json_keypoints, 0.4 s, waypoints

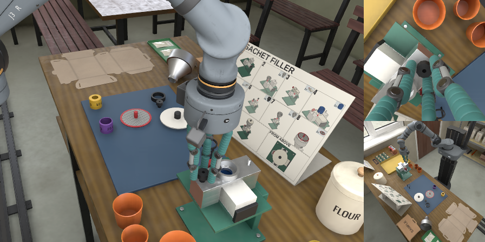R 521 -310 221, 0 0 -100, -98 18 0, 26. Base. Camera 206 -679 710, 45 66 -60, 85 -52 7
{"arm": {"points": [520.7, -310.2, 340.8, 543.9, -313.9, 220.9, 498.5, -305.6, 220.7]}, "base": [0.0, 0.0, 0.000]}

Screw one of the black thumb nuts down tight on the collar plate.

{"arm": {"points": [521.6, -309.4, 340.1, 537.3, -311.8, 220.2, 506.9, -305.9, 220.1]}, "base": [-0.1, -0.1, 0.000]}
